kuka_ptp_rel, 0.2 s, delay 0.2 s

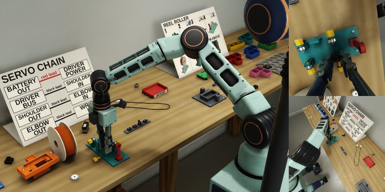R joints 11 58 56 86 129 -66 149, 545 215 49, -2 -1 -100, -100 6 2, 20. Torso joints 361. Camera -405 972 995, 60 -61 -51, -71 -70 0

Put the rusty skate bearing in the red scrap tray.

PTP_REL {A1 0.71, A2 -1.44, A3 0.93, A4 -0.41, A5 1.25, A6 -1.54, A7 -0.99}
GRIP(10.6)
